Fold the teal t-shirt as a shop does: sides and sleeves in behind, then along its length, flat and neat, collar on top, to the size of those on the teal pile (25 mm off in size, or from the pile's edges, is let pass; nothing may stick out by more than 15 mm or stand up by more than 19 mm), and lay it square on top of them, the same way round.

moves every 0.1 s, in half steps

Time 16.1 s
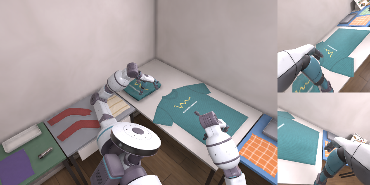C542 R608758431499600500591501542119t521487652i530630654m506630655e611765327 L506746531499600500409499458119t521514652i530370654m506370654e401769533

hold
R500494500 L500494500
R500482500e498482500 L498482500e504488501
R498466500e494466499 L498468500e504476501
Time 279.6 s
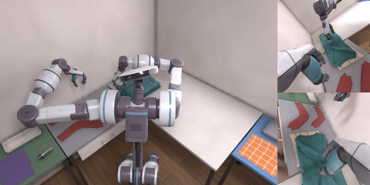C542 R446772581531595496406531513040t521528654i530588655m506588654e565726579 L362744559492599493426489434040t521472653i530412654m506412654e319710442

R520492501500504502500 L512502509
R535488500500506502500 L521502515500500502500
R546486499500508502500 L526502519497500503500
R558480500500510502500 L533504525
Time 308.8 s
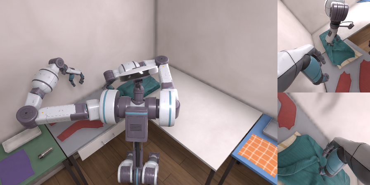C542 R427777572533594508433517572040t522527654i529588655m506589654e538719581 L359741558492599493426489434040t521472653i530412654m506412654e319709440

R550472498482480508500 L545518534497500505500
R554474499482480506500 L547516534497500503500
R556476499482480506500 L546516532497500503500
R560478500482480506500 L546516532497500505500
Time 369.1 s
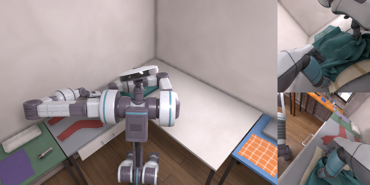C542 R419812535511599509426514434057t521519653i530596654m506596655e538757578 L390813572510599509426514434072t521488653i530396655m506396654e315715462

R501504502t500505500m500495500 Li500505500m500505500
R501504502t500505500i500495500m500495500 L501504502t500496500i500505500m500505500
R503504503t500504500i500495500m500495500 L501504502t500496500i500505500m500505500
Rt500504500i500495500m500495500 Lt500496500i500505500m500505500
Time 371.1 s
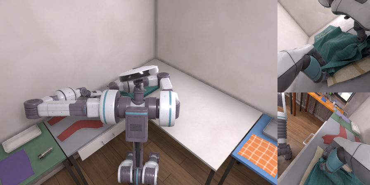C542 R421812537511599510426515434007t521539654i530566656m505566655e540757578 L392813574510599510426514434020t522466653i530430655m506422655e314716464

Rm500494500 Lt500495500i500506500m500505500
Rt501507499m500498499 Lt500494500i500507499m500505500
Rt501511498i499494498m501498498 Lt500492499i500508498m500506499
Rt502514497i499492497m501498498 Lt500497499m500506499
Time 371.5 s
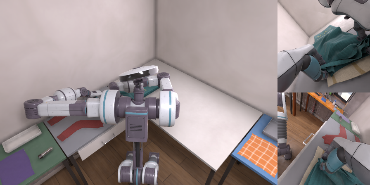C542 R421812537511599510426515434004t521540654i530564655m506564655e540757578 L392813574510599510426514434013t522464654i530434655m506427655e314716464

Lt500498499i500503499m500506500
Rm500496498 Lm500505500
Lm500506500
L498506500m500506499
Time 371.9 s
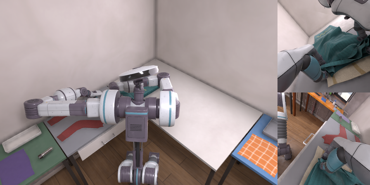C542 R421812537511599510426515434003t521541654i530564655m506564655e540757578 L392813574510599510426514434011t522465654i530435655m505432655e314716464

Lm500507499
Rt502519494i499487495m501494497 Lt500492499i500504499m501502499
Rt503528490i499481492m501491495 L498504500t501483496i499510496m501504497
Rt504529490i499480492 Lt502474493i499516494m501508496
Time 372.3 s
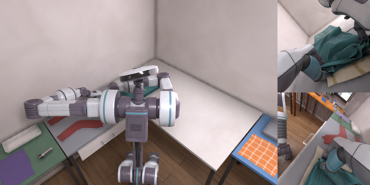C542 R421812537511599510426515434001t521542654i532563655m506564655e540757578 L392813574510599510426514434007t522463654i530436655m506435655e314716464

R500502500 Lt502471490i499519492m501510495
Rt504528490 L498502500t502472490
R500500502t506529490m500490496 Lt502472490
R500498502i503481492 L500500500i492514493
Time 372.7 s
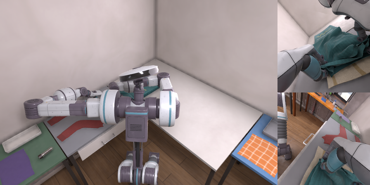C542 R421812537511599510426515434001t518542653i525562654m506564654e540757578 L392813574510599509426514434002t522460653i537440654m506436654e314716464

R500496502 L500498500i491514494m500509496
R500494502m502490495 L498496500i494516493
R502492500t505529489 L498492500t504472490i500519492
R502486500 L500486500502500499500m501509496
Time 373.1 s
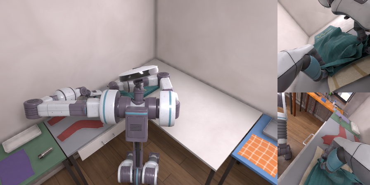C542 R421811537511599509426514434000t520542653i532561655m506563655e540757578 L392812574510599509426514434002t520460653i528438655m506437654e314716463

R502478500500500498500 L500478500503500497500
R500470500503500497500e492470508 L500470500i501519492
R500466500503500497500e490466508 L500464500503500497500t505471490
R502462500503500497500 L500462500503500497500m500509496
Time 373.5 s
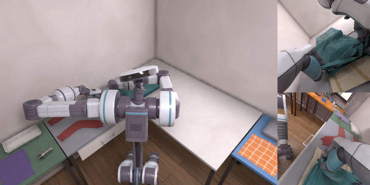C542 R421805537513599511426517434000t520543653i532561655m506563655e539752579 L392806574512599511426516434002t520460653i529439654m506438654e315715460

R502462500503500497500 L500462500503500497500
R502466500503500497500 L500466500503500497500
R502468500503500497500 L500470500503500497500t504470490
R500474500501500496500 L500476500
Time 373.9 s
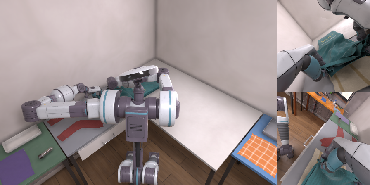C542 R422797537515598513427520435000t520543653i532561655m506563655e538746580 L392799574514598513427520435002t520460653i529439654m505438654e315714456

R500482500 L500482502500500498500m501509495
R500492500500500498500 L500490502
hold
R500500500
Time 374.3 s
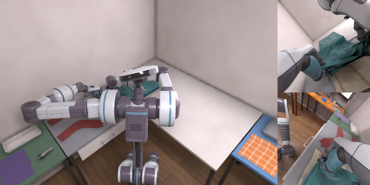C542 R422795537516598513427521435000t520543653i532561655m506563655e537744580 L392796574515598513427520435001t520460654i529439654m505438654e316714455

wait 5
R503496503 L502496500
R505490503502500499500 L505490503502500499500
R509484506 L508484508
R510480509502500499500 L510480509503500497500
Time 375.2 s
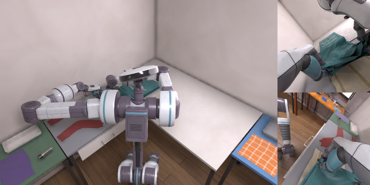C542 R423793538517598514427522435000t520542653i532561655m506563655e537743581 L393794575516598515427521435001t520460654i529439654m505438654e316714455

R514476512503500497500 L516476512
R517470515 L519470515503500497500e498510508
R520466517503500497500e516466504 L522466518503500497500
R524462520503500497500 L524462520503500497500
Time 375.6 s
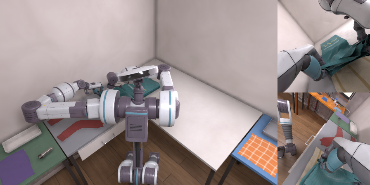C542 R427787541518597516428524435000t520542653i532561655m506563655e540738581 L397788578518597516428524435001t520460654i529439654m505438654e315716457

R526458521501500496500 L526460521503500497500
R526460521501500496500 L528460521
R526462521 L527460523502500499500
R525462523503500497500 L527462523502500499500
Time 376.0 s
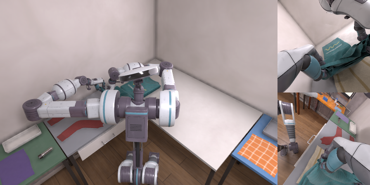C542 R432779546520596518428526435000t520542653i532561655m506563655e545733581 L402780583520596518428526436001t520460654i529439654m505438654e315717462

R528462521 L527462523
R528462521 L528462521
R529462524 L529462524
R529464524498500500500e532480498 L529462524
